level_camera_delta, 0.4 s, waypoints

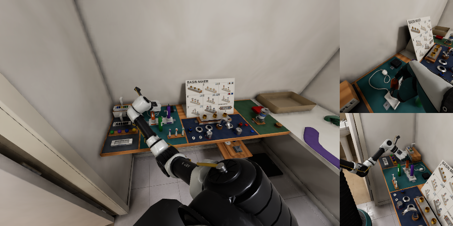R -119 498 639, -31 83 47, 84 0 55, 16, tips 15 25 124, 15 68 125, 7 44 67, -10 42 59, -22 40 53. Base. Head -44 39. Camera 636, 1 64 77, 100 -1 0

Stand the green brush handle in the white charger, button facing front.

R523466468500497500510t501493500i500506500m499500506r500499505l500499505 B500500500 E501500
